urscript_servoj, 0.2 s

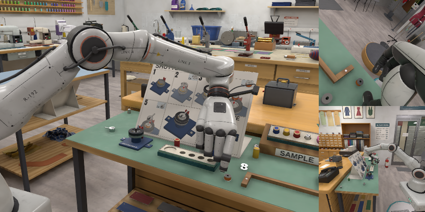R joints 43 47 60 -76 123 87, 418 -521 43, -8 -2 -100, -98 -18 9, 33, tips 22 29 162, 22 104 163, 9 62 105, -14 57 94, -30 55 84. Torso joints 424. Camera -317 -595 447, 89 33 -31, 35 -94 2
servoj([0.7493, 0.8210, 1.0496, -1.3190, 2.1420, 1.5148])
rq_move(193)
set_thumb([0.022, 0.029, 0.162])
set_index([0.022, 0.104, 0.163])
set_middle([0.009, 0.062, 0.105])
set_ring([-0.014, 0.057, 0.094])
set_little([-0.030, 0.055, 0.084])
set_torso([0.424])

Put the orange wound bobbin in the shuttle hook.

servoj([0.7480, 0.8088, 1.0812, -1.3015, 2.0777, 1.5211])
rq_move(222)
set_thumb([0.024, 0.040, 0.155])
set_index([0.024, 0.093, 0.157])
set_ring([-0.014, 0.058, 0.093])
